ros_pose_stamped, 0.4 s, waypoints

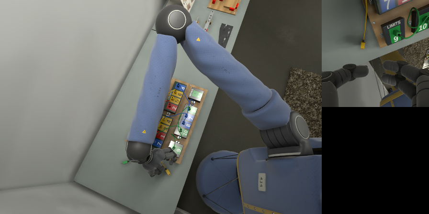R 527 -136 1014, -42 17 -89, -72 -66 22, 27, tips 0 -25 158, 15 24 160, -15 24 160. Base. Camera 507 -107 2005, 4 -32 -95, -100 3 -5
pose: {position: {x: 0.5273, y: -0.1363, z: 1.0136}, orientation: {x: 0.880, y: -0.413, z: -0.234, w: 0.015}}
gripper: {position: 0.0270}
thumb: {thumb_x: 0.0000, thumb_y: -0.0253, thumb_z: 0.1583}
index: {index_x: 0.0152, index_y: 0.0242, index_z: 0.1600}
middle: {middle_x: -0.0152, middle_y: 0.0241, middle_z: 0.1601}
base: {forward: 0.0000, left: 0.0000, turn_left: 0.000}

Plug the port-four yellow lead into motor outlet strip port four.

pose: {position: {x: 0.5438, y: -0.1059, z: 0.9866}, orientation: {x: 0.888, y: -0.320, z: -0.329, w: -0.007}}
gripper: {position: 0.0278}
thumb: {thumb_x: 0.0000, thumb_y: -0.0254, thumb_z: 0.1582}
index: {index_x: 0.0152, index_y: 0.0247, index_z: 0.1595}
middle: {middle_x: -0.0152, middle_y: 0.0242, middle_z: 0.1600}
base: {forward: 0.0000, left: -0.0001, turn_left: -0.001}
